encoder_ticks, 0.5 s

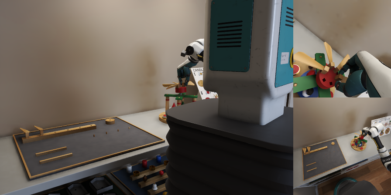R joints 27 42 100 33 -86 12, 526 -466 1025, 2 -6 -100, 99 -15 2, 8, tips 15 30 125, 16 62 126, 7 44 66, -10 41 59, -22 40 54. Torso joints 377. Base. Camera -253 576 1205, 70 -68 -20, -70 -72 0
2358,2528,3182,2429,1065,2182,8,15,30,125,16,62,126,7,44,66,-10,41,59,-22,40,54,377,0,0,2048

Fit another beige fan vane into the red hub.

2385,2572,3127,2609,1102,1963,9,15,29,125,15,63,126,7,44,67,-10,41,60,-22,40,55,377,0,0,2048
